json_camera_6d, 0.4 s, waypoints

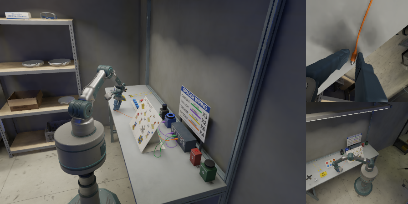R -390 73 1994, -26 95 18, -52 2 -85, 21. Base. Camera 957, 3 -90 -43
{"arm": {"position": [-0.390, 0.073, 1.994], "rotation": [0.812, 0.320, -0.488, -0.522, 0.022, -0.853], "gripper": 0.021}, "base": [0.000, 0.000, 0.000]}

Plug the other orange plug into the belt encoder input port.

{"arm": {"position": [-0.392, 0.084, 1.997], "rotation": [0.812, 0.315, -0.492, -0.523, 0.018, -0.852], "gripper": 0.016}, "base": [0.000, 0.000, 0.000]}
